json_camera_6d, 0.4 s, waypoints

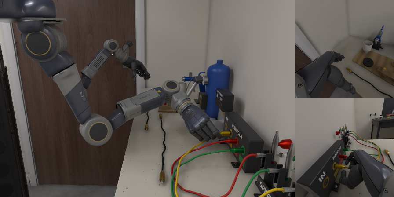R 235 123 741, 73 68 4, -9 15 -98, 10, tips 18 29 106, 18 65 107, 7 44 72, -10 41 63, -21 39 57. L -33 -112 1261, 37 93 -3, -62 23 -75, 96, tips 15 12 123, 21 -106 124, 4 -106 125, -13 -107 122, -28 -104 102. Base. Camera 1179, 0 -96 -29
{"right": {"position": [0.235, 0.123, 0.741], "rotation": [0.679, -0.714, -0.171, -0.086, 0.153, -0.984], "gripper": 0.010, "thumb": [0.018, 0.029, 0.106], "index": [0.018, 0.065, 0.107], "middle": [0.007, 0.044, 0.072], "ring": [-0.010, 0.041, 0.063], "little": [-0.021, 0.039, 0.057]}, "left": {"position": [-0.033, -0.112, 1.261], "rotation": [0.692, -0.296, -0.658, -0.618, 0.228, -0.752], "gripper": 0.096, "thumb": [0.015, 0.012, 0.123], "index": [0.021, -0.106, 0.124], "middle": [0.004, -0.106, 0.125], "ring": [-0.013, -0.107, 0.122], "little": [-0.028, -0.104, 0.102]}, "base": [0.000, 0.000, 0.000]}

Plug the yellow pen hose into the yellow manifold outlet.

{"right": {"position": [0.235, 0.123, 0.741], "rotation": [0.587, -0.793, -0.165, -0.069, 0.154, -0.986], "gripper": 0.010, "thumb": [0.018, 0.029, 0.106], "index": [0.018, 0.065, 0.107], "middle": [0.007, 0.043, 0.074], "ring": [-0.010, 0.040, 0.068], "little": [-0.021, 0.039, 0.060]}, "left": {"position": [-0.033, -0.112, 1.260], "rotation": [0.692, -0.296, -0.658, -0.618, 0.228, -0.752], "gripper": 0.096, "thumb": [0.015, 0.012, 0.123], "index": [0.021, -0.106, 0.124], "middle": [0.004, -0.106, 0.125], "ring": [-0.013, -0.107, 0.122], "little": [-0.028, -0.104, 0.102]}, "base": [0.000, 0.000, 0.000]}
